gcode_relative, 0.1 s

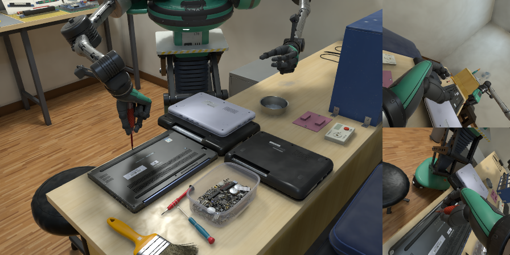R 529 -227 89, 16 -5 -99, -85 50 -17, 9, tips 16 33 124, 24 59 125, 6 56 125, -10 43 56, -22 42 51. L 363 211 207, 37 -93 -2, -93 -36 -3, 42, tips 15 -18 124, 23 -75 126, 6 -75 125, -10 -40 66, -21 -39 60. Base. Camera 1373 -137 584, -85 8 -51, 11 99 -2

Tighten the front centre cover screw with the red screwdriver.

T1 G91 G1 X0.0 Y0.0 Z0.0 A0.0 B0.0 C-6.4 S0.6
T2 G91 G1 X0.0 Y0.0 Z0.0 A0.0 B0.0 C0.0 S42.0
